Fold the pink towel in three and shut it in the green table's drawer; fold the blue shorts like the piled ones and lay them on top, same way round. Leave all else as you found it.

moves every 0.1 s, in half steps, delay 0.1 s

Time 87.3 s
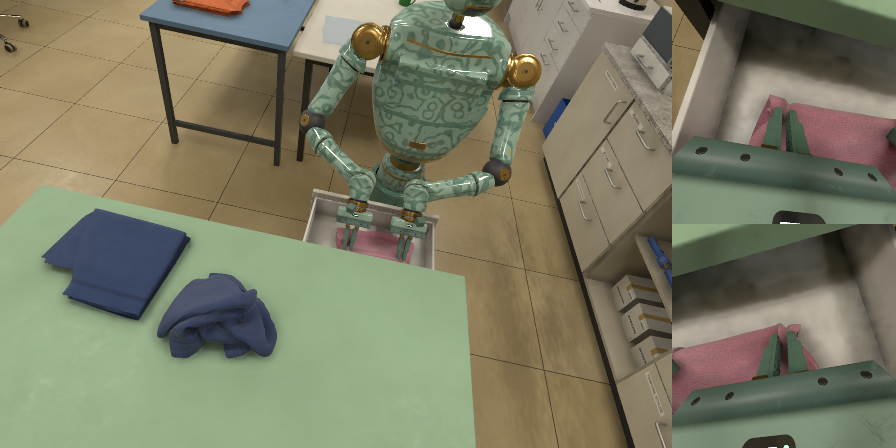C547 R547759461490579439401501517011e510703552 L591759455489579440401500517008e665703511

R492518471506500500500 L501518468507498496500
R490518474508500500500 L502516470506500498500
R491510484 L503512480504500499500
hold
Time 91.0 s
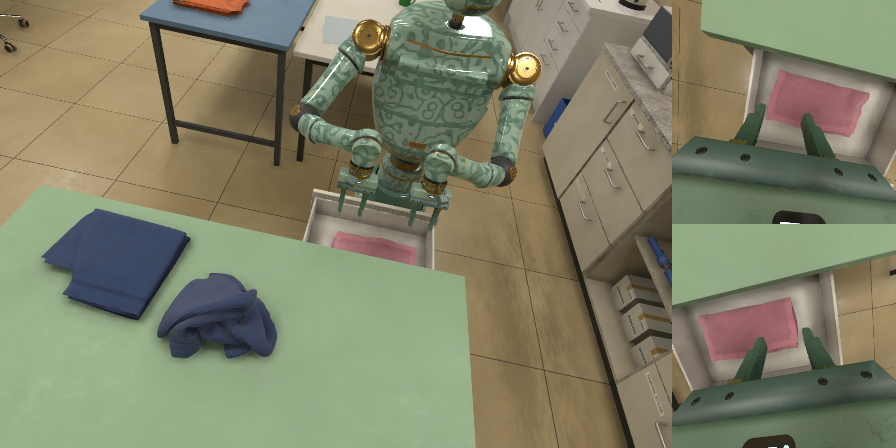C547 R543720467494596474401499517050e503688534 L596720459496597474401501517051e661693500

R501500512498500499497
R500506535493498496500
R499510552488498493500
R500510558485496492500
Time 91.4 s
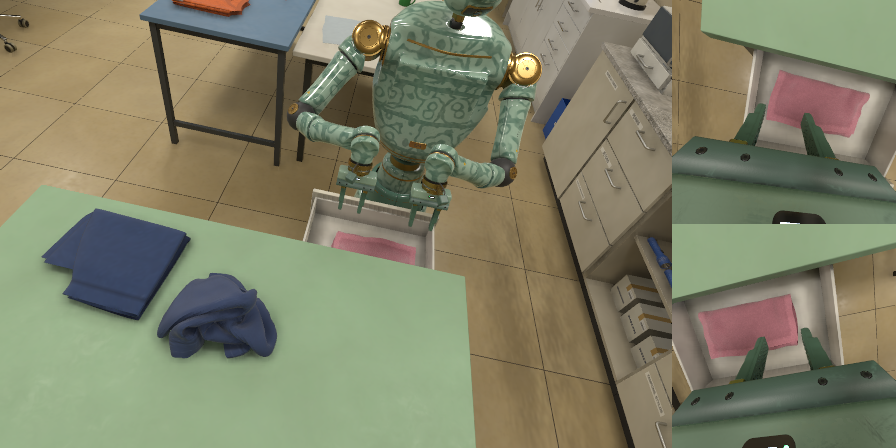C547 R543721471497596471401501516047e501689538 L596720458496597474401501517051e660693499

R502510558485496492496
R500510556486496494500
R500512558486498494500
R500512558486498494500
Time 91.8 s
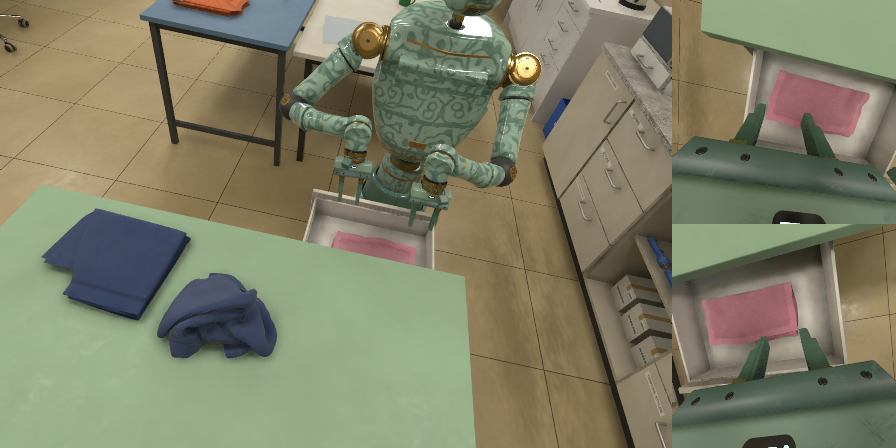C547 R543723484502592460401508512043e494690553 L596720458496597474401501517051e660693499

R500512558486496494495
R500512558485496492500
R500514556484496494491
R503522553484498496500
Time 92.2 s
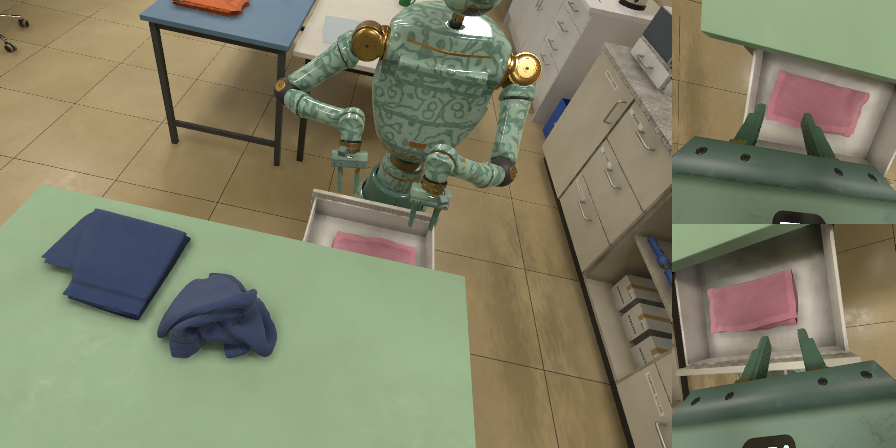C547 R543725496508586450401515509029e487687570 L596720458496597474401501517051e660693499

R505526553483498499490
R505530553481496499500
R505528553481496499491
R505528553483496499500
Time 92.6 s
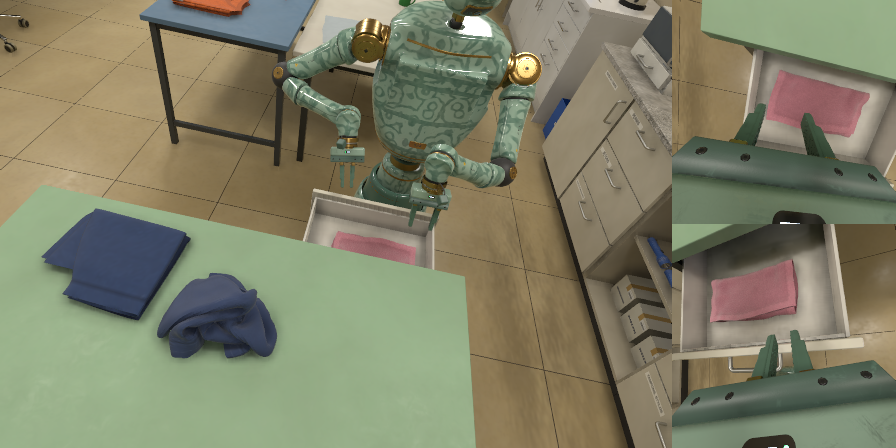C547 R545731507511579439401517504010e484682586 L596720458496597474401501517051e660693499

R507528552483496499490
R507528552481498499500
R505530544481498499500
R505534524484498501500
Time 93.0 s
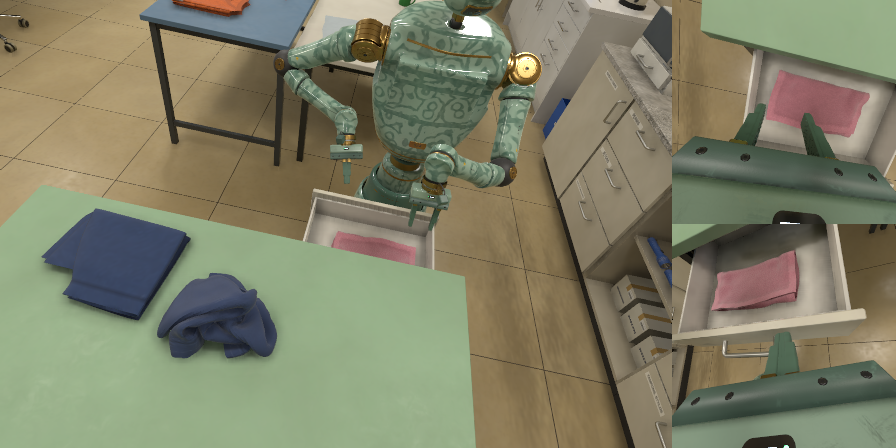C547 R546737519513570430402518500000e484677598 L596720458496597474401501517051e660693499

R504538505488498501500
R504540499488500503500
R502540501488500503500
R503540503488500501500
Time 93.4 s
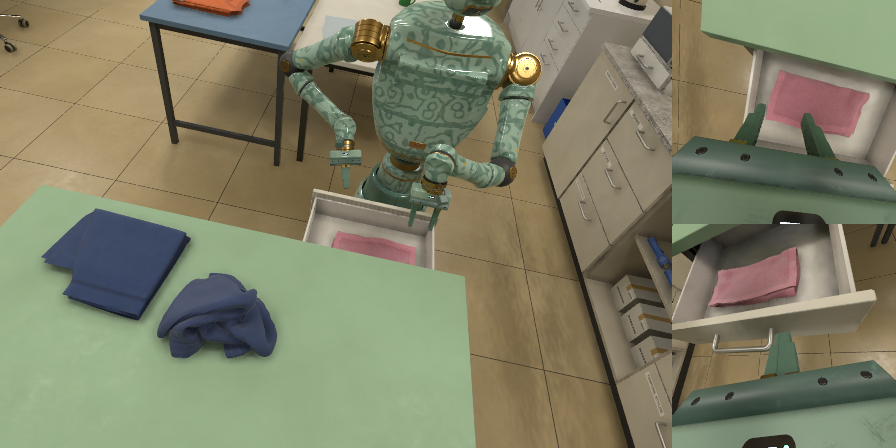C547 R547746520513563424401517497000e489680604 L596720458496597474401501517051e660693499

R502540501488500501500
R504540501488500501500
R504534501492500502500
R502516501496500501500
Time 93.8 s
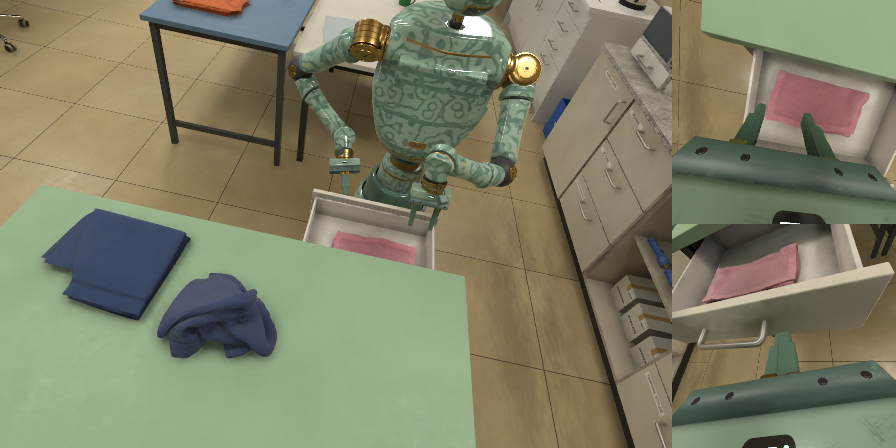C547 R547755520512557418401515496000e497686609 L596720458496597474401501517051e660693499

hold
hold
R497500490
R496500480
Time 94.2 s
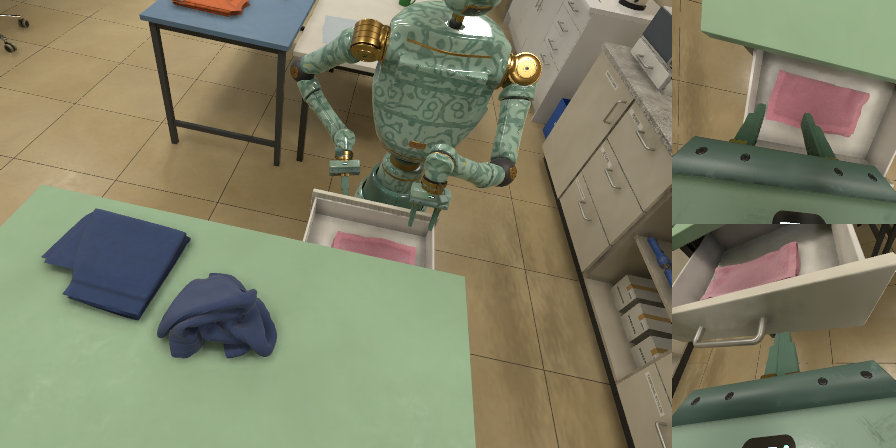C547 R548756520512556418401515496000e499687610 L596720458496597474401501517051e660693499

R495500474
R495502474
R495502474
R495500474
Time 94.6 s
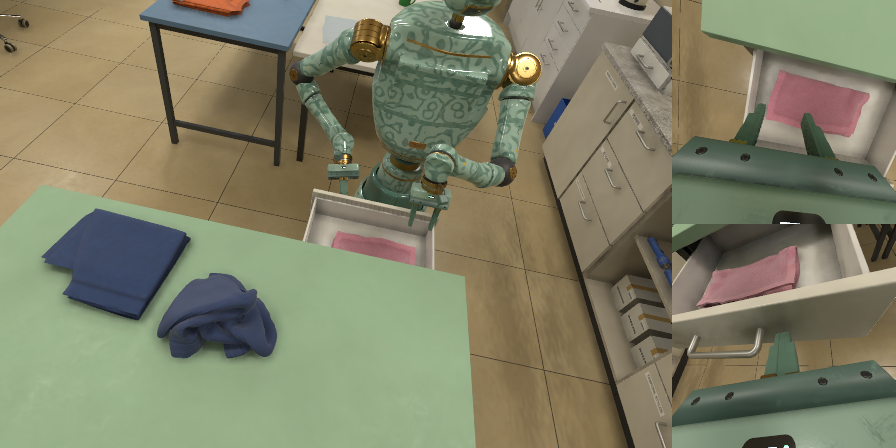C547 R546756515512556418401515496000e498689607 L596720458496597474401501517051e660693499

R493498469
R493500460
R489500443
R488500439
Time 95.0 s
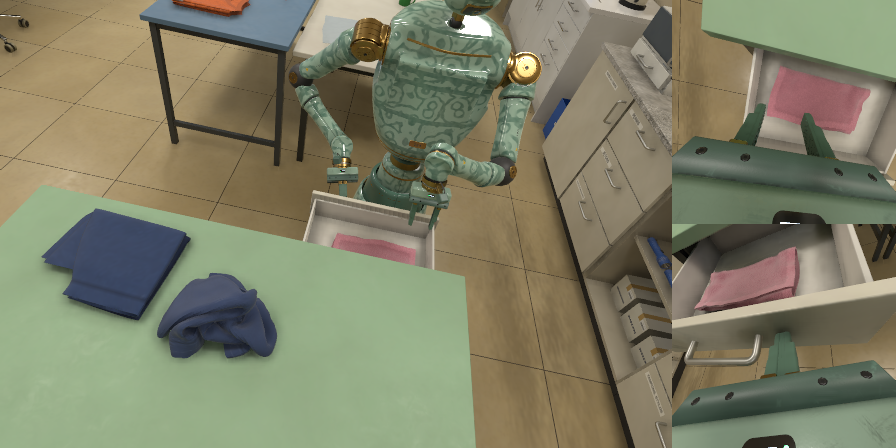C547 R545756509512556418401515496000e498691603 L596719459496596474401501517051e660693499

R489500441
R489500443498500501500e493512456
R489500443e493512454
R489500443
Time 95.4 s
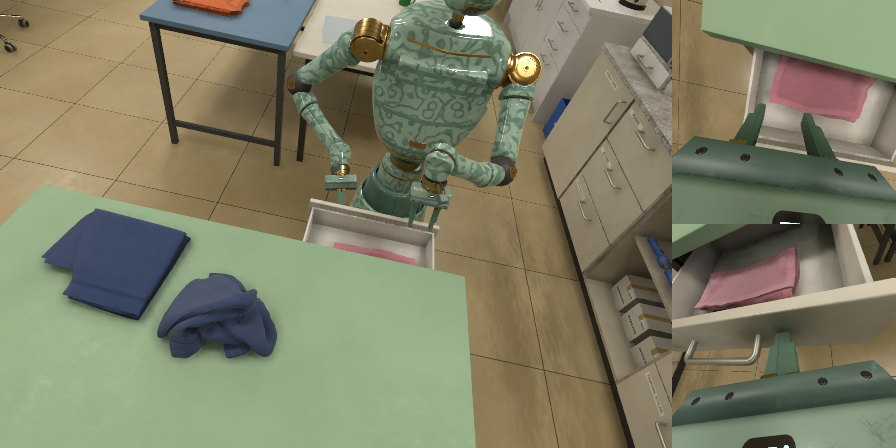C547 R544756499512556418401515495000e496693595 L596720459496596474401501517051e660693499

R489500443
R489500443
R491500442
R491500442498500501500
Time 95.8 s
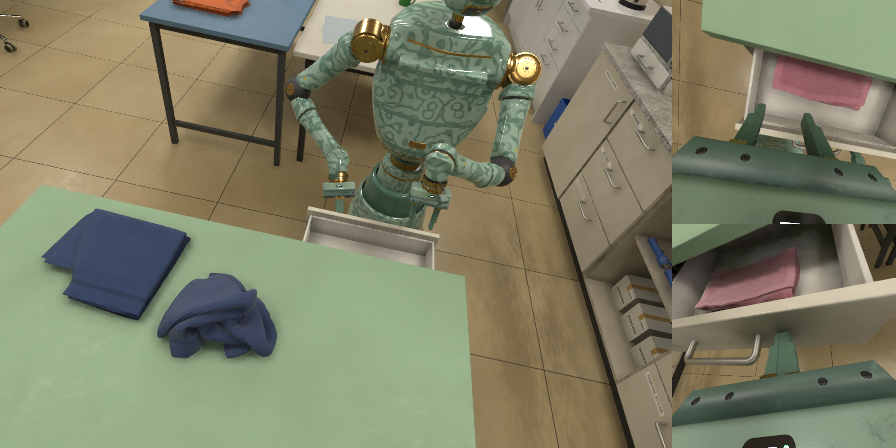C547 R542756489512556418401515495000e496695587 L596719459496596474401501517051e660693499

R491500442
R491500442
R491500442
R492500444e501502454
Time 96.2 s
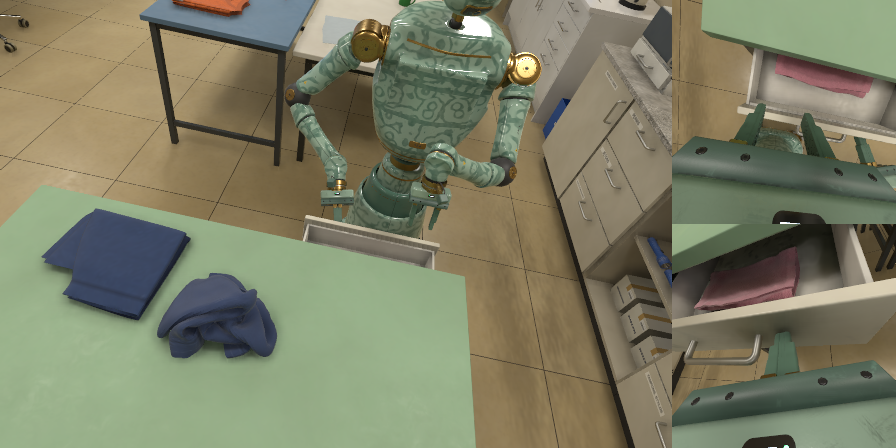C547 R540756480512556418401515495000e496697580 L596720459496596474401501517051e660693499

R492500444
R492500444
R491500442
R492500444
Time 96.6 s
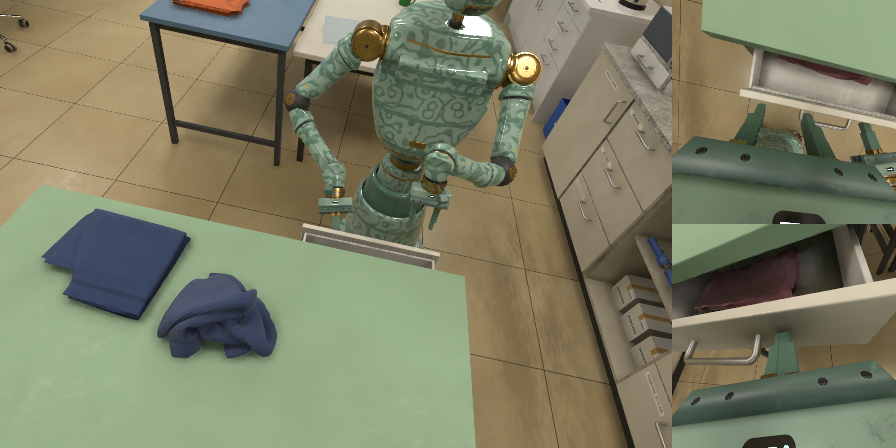C547 R538756470512556418401515496000e496697571 L596720459496596474401501517051e660693499

R492500444
R492500444
R491500442
R491500442
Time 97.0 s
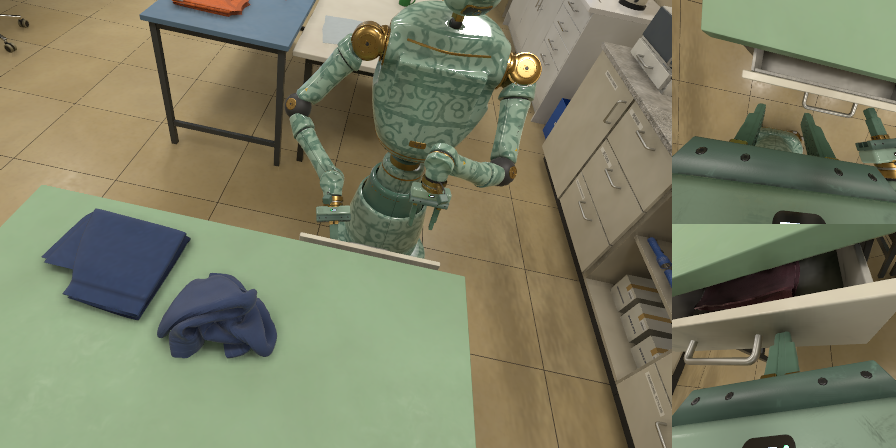C547 R537756460512556418401515495000e497697564 L596719459496596474401501517051e660693499

R492500444
R493500448
R496500464
hold
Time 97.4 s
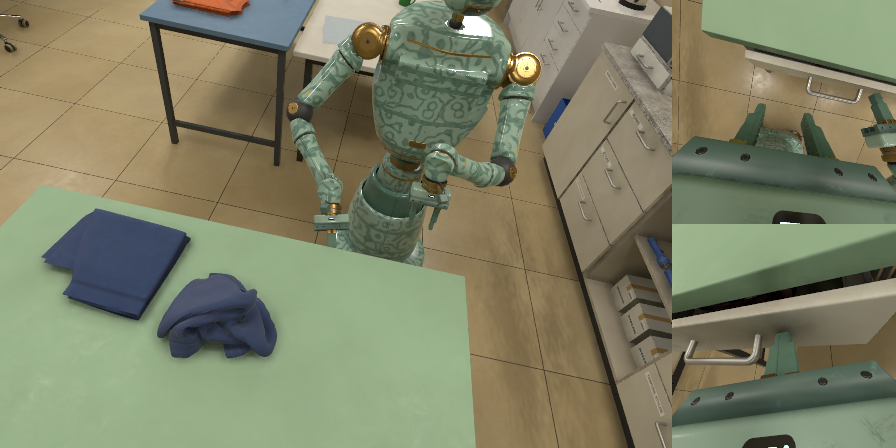C547 R535756451512556418401515496000e499696556 L596720459496596474401501517051e660693499

hold
R500500487
R499500484
R498500480
R498500478
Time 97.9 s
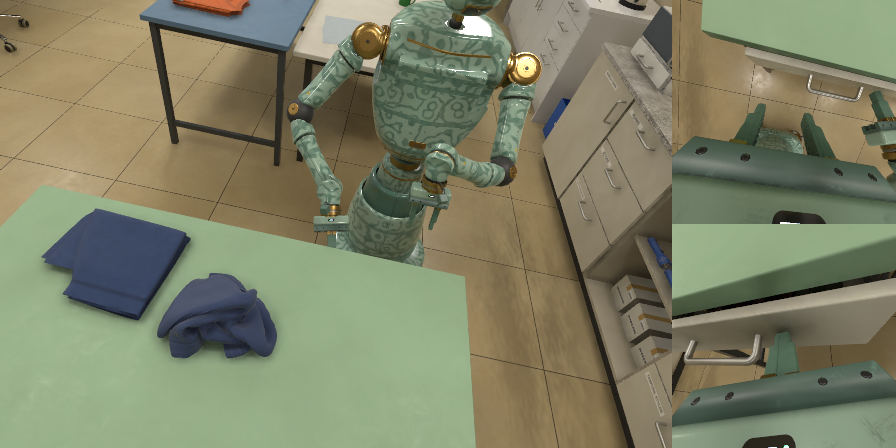C547 R535756450512556418401515496000e500696555 L596719459496596474401501517051e660693499

R498500478
R497500476
R497500476
R497500476e502494479
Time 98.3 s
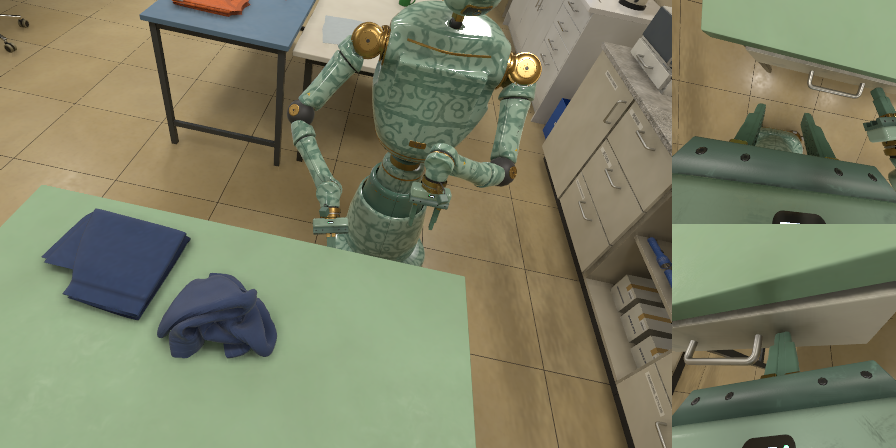C547 R535756448512556418401515496000e500696552 L596720459496596474401501517051e660693499

R498500478
R498500478
R498500478
R497500476
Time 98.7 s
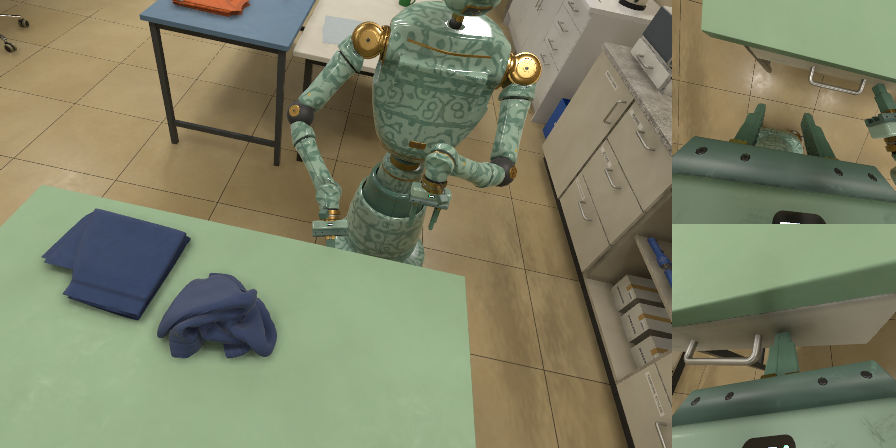C547 R534756445512556418401515496000e500695550 L596720459496596474401501517051e660693499

R497500476
R497500476
R498500478
R498500478
